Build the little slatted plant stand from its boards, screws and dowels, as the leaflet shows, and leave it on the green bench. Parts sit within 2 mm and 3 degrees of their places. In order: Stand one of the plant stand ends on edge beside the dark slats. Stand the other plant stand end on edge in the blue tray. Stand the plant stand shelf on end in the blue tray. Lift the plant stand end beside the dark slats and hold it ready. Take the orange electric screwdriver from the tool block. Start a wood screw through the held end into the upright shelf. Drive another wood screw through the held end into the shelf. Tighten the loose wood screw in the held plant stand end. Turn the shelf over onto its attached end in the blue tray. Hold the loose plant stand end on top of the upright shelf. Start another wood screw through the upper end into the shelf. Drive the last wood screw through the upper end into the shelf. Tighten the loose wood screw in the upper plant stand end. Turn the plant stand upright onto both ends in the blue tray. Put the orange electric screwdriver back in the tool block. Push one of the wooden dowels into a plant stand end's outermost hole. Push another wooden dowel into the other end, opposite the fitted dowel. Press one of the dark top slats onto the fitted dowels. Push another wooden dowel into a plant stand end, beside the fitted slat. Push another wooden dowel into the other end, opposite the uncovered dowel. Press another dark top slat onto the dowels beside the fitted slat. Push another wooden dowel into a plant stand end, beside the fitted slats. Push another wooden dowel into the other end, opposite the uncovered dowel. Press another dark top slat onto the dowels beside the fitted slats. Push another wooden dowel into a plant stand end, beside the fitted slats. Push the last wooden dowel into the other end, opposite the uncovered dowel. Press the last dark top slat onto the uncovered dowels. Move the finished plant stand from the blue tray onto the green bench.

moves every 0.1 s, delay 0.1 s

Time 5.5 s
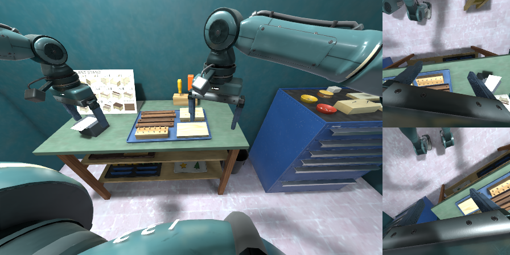C540 R521556328501600500405501531110e584513290 L417566341499600500405499531110e394491273 E518540

hold
E490503
E467509
E441516
E429519
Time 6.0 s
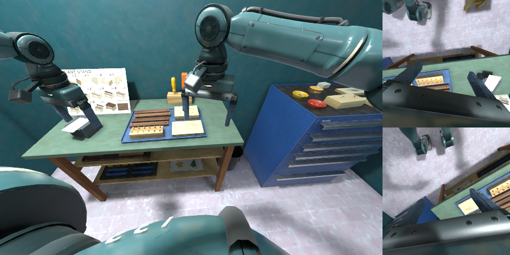C541 R511556330501600500402501520110e577513299 L405565331499600500402499520110e391490260 E512542

E440516
hold
hold
hold
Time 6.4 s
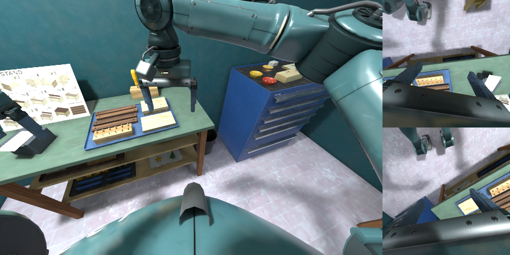C544 R491555330501600500400501500110e563512312 L388564310499600500400499500110e387489237 E501545

hold
hold
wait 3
L503502501501502498500
L508504502504504495500
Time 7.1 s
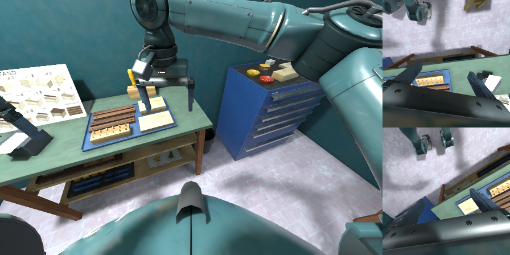C545 R490555329501600500400501499110e562512313 L388564309500600501400500500110e387490236 E500545

L514507503507507492500e488519489
L521507505509511490500e483528487
L530507509511515488500e481534488
L538506513514517487500e482537492
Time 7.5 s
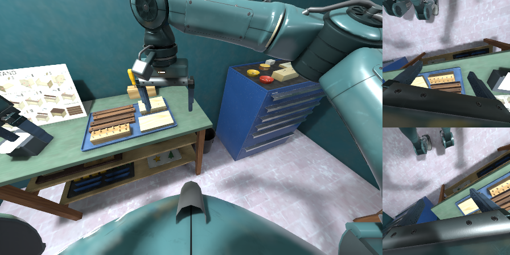C545 R490555329501600500400501499110e562512313 L397568311516598513402514517110e380501231 E500545

L545503515516519487500e482543496
L552496516518522487500e484545502
L556491516519523488500e487544507
L556487514519522490500e491540514
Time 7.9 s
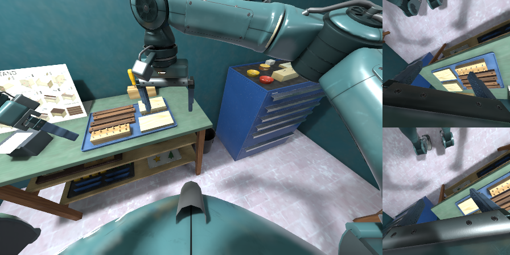C545 R490555329501600500400501499110e562512313 L416568317537589527415522547110e375515230 E500545

L553484510517521492500e494533518
L546483506515519493500e496526518
L537484503513515495500
L527488502510511496500
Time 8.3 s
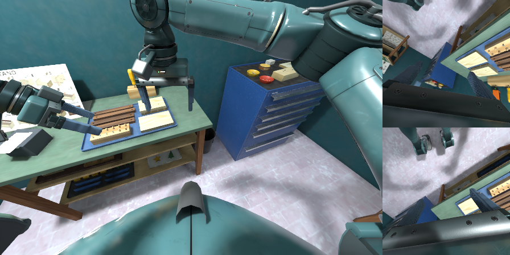C545 R490555329501600500400501499110e562512313 L437561321556576533436515575110e372531237 E500545

L515494501505506498500
L505497500502502499500
L501499500
hold
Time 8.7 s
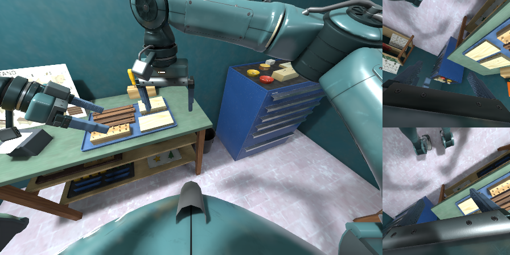C545 R490555329501600500400501499110e562512313 L443558322560572534442510581110e372534241 E500545

hold
R512500503500494501460 L501507496498505506460
R526499506501487501460 L503513492495510514460
R542499509502480501460 L503514493495514523460e508533548
R553499509503475502460 L499512496496516531460e517529563
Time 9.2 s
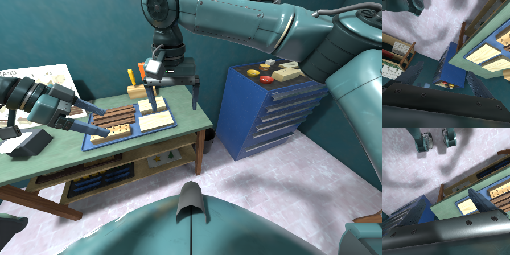C545 R496555331500600501401500490099e568513313 L444561320555579527448508585101e372539247 E500545

R559500507503472502460 L492504500498513535460
R562501504504470500460 L487495504500508534460e522501554
R562503499505470499460e557511478 L487491504502505527460e516488536
R562505494505470498462e556511472 L490491503502503519460e510485520
